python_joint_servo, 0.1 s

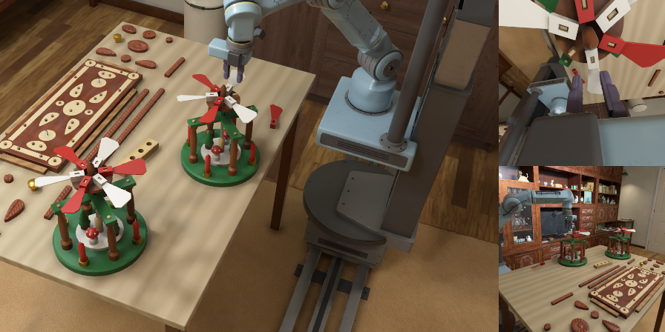R joints -48 38 25 52 -52 113 -59, 368 511 259, 0 0 -100, 100 -1 0, 25. Torso joints 373. Base. Camera -42 1715 1163, 20 -69 -69, -93 -35 8
arm.servo_j([-0.831, 0.665, 0.440, 0.916, -0.907, 1.965, -1.033])
arm.gripper.move(0.025)
torso.move(0.373)
base.move(0.000, 0.000, 0.000)

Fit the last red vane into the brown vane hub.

arm.servo_j([-0.760, 0.533, 0.472, 1.127, -0.821, 1.861, -0.973])
arm.gripper.move(0.028)
